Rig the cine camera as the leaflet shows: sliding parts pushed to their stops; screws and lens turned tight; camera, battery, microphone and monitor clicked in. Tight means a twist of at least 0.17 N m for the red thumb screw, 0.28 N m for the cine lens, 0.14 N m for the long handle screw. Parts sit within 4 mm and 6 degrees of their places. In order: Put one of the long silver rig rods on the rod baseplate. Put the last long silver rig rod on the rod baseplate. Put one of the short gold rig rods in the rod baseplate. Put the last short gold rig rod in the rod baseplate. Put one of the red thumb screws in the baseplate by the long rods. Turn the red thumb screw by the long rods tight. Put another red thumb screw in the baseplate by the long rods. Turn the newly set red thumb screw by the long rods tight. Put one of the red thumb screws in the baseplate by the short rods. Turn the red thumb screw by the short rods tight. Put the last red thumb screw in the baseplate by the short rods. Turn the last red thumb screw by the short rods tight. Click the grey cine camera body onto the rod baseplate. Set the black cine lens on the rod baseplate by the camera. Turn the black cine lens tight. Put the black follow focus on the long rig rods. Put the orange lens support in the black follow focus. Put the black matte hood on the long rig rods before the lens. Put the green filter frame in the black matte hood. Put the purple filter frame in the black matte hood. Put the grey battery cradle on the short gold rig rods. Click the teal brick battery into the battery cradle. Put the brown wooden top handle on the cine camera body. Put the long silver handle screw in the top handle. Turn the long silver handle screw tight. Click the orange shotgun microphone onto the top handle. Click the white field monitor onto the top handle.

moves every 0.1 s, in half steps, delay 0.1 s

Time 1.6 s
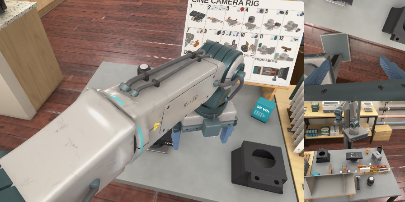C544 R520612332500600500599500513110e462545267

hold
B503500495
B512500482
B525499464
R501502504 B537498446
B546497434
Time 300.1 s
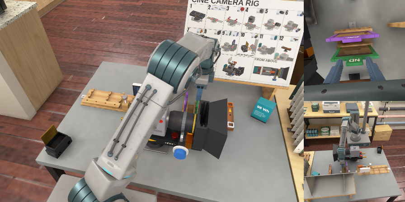C544 R541663427500600500524500597050e503571354

R500506500
hold
R500500500500500500460
R500498500500500500460
R500498500500500500464
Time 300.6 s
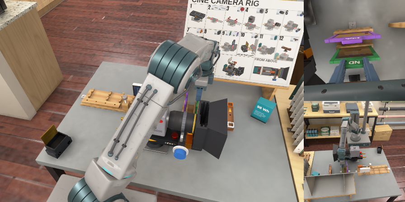C544 R541664427500600500524500597036e504571354

hold
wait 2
R500488500
R500474500
R501458502
R504448502
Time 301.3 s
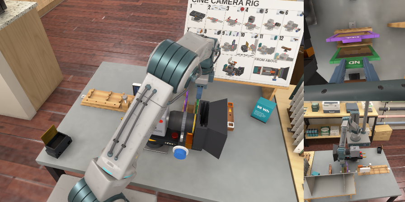C544 R541660427500600500524500597036e503570353

R509436508
R515424511
R520410511
R524398506
R523386493
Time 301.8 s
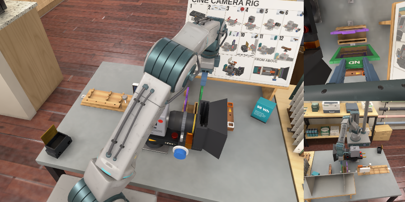C544 R545640429500600500524500597036e502569353

R520382480
R513384460
R507390444
R499400425
R491412413
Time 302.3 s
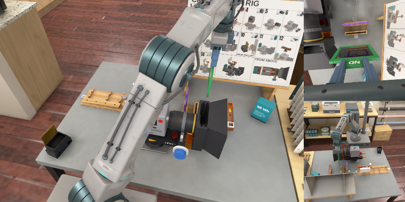C544 R548611418500600500524500597036e498562346

R481432401
R473450394
R466478392
R462500398
R461522415
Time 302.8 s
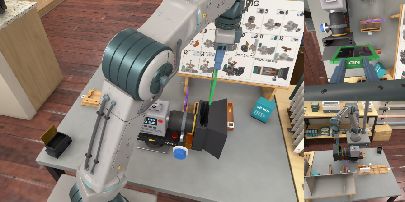C544 R541602392500600500524500597036e483549326

R465532435
R475530458
R485522476
R494512490
hold
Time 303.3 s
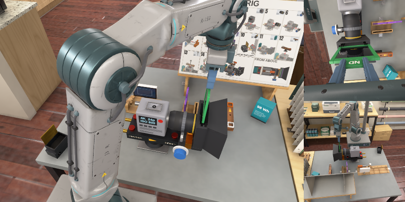C544 R536608382500600500524500597036e473546320

hold
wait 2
R499504498
R499508498
R499512498
R499512498
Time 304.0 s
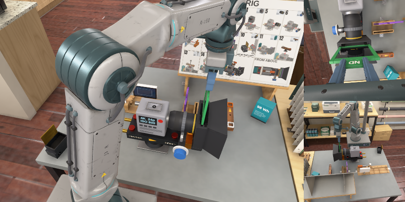C544 R536609382500600500524500597036e473546319

R499510498
R500508500
R500506500
R500506500
R500504500
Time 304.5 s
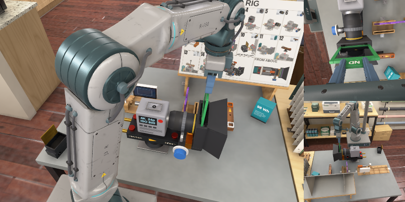C544 R535611382500600500524500597036e473546319

hold
hold
hold
R500514500
R500530500
R500546500
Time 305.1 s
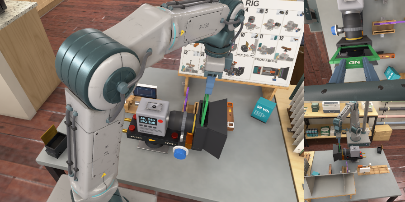C544 R535614382500600500524500597036e473546320

R500556500
R500562500
R500562500
R500560500
R499560498
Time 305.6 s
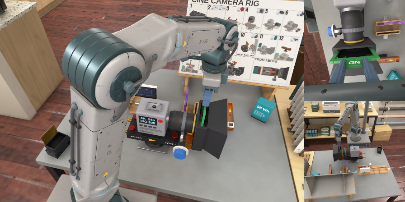C544 R535628382500600500524500597036e476547321

R499554498
R500548500
R500532500
R500518500
R500506500
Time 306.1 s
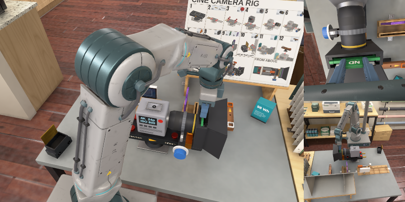C544 R535640382500600500524500597036e479548323

hold
hold
R500504500500500500513
R500502500
hold
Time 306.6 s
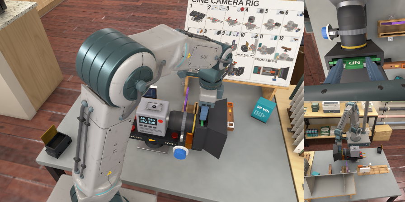C544 R535641382500600500524500597049e479548323

hold
hold
hold
R500486500
R500470500500500500503
R500454506
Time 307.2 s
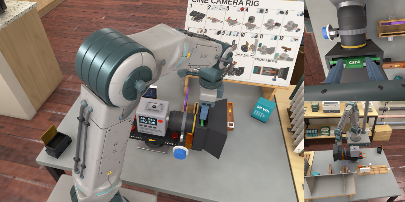C544 R535638382500600500524500597052e478547322

R497448515
R495458541
R492474565
R490504590
R489528604e556528552
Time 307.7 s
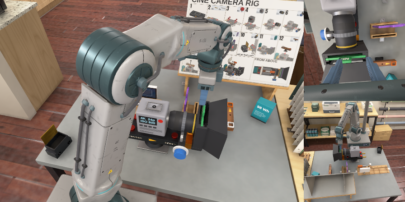C544 R534630394500600500524500597052e481549327

R487550611
R490562608
R488570603
R489570594
R491564576
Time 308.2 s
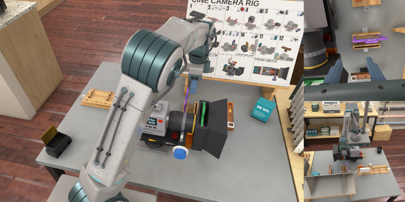C544 R531645420500600499524501597052e494560344

R495554559
R499538538
R498524523
R499512508
R500504503
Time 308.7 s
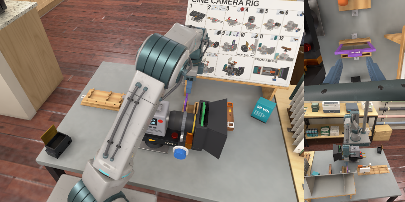C544 R530654429500600499524501597052e497566353

hold
R500500500
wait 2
R500510500
R500522500
R498536501501500502500
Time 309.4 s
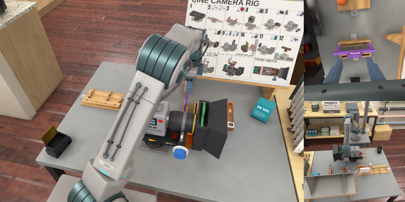C544 R530656429500600500524500597052e498567353

R498542501
R500538500
R500528500
R500514500
hold
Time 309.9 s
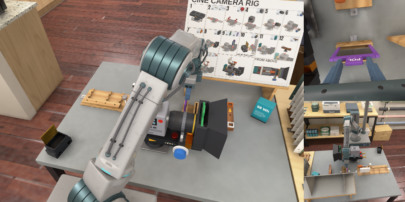C544 R530664429499600500524500597052e500569355

R500500500
R500500500500500500460
R500500500500500500460
R500500500500500500460
R500500500500500500490
R500500500500500500490
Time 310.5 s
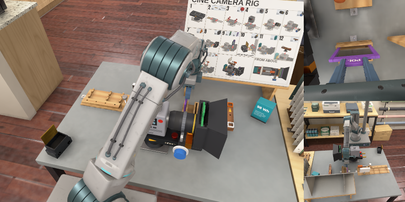C544 R530664429499600500524500597036e500569355

R500500500500500500490
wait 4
R500488500
R500474500
R501458502
R504446502
R511432506
R518422511
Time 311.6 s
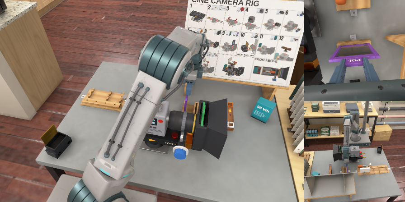C544 R530655430499600500524500597036e498566353

R526408509
R532396504
R536386490
R536384474
R535388454
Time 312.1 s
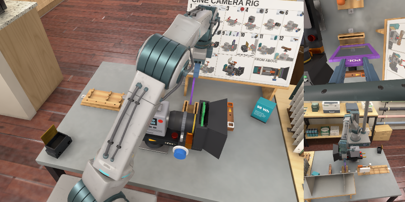C544 R538630430499600500524500597036e498565351

R529394438
R524404421
R520414409
R514432396
R504450388
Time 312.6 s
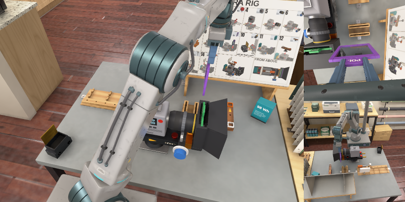C544 R544606412499600501524499597036e493557338

R493476385
R484498390
R479520408
R477532430
R479532454
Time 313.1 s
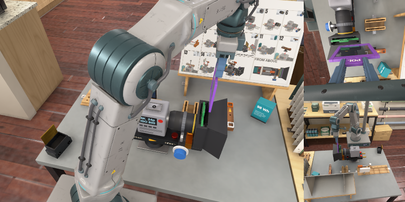C544 R542604386499600501524499597036e478548322

R485524473
R494512487
R499504496
hold
hold
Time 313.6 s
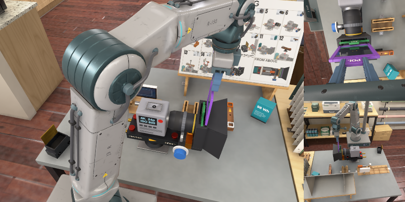C544 R539608381499600501524499597036e475546320

R500506500
R500512500
R500516500
R500514500
R500510500
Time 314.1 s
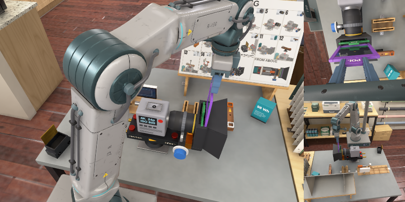C544 R539611381499600501524499597036e475547320

R500508500
hold
R500502500
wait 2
R500514500
R500530500
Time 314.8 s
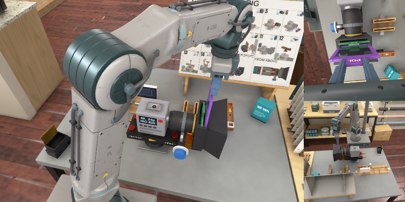C544 R539612381499600501524499597036e475547320

R500546500
R500554500
R500560500
R500562500
R500562500
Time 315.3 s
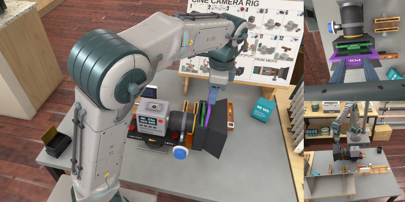C544 R540625381499600501524499597036e478547321

R500562500
R500556500
R500546500
R500532500
R500518500
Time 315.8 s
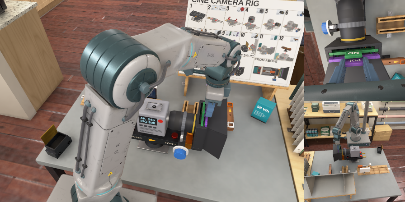C544 R540639381499600501524499597036e481548323

hold
R500506500
hold
hold
R500504500500500500513
R500502500
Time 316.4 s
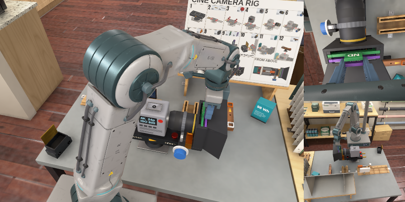C544 R540640381499600501524499597040e481548323

R500502500
hold
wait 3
R500484500
R500468500
R494452500500498500500
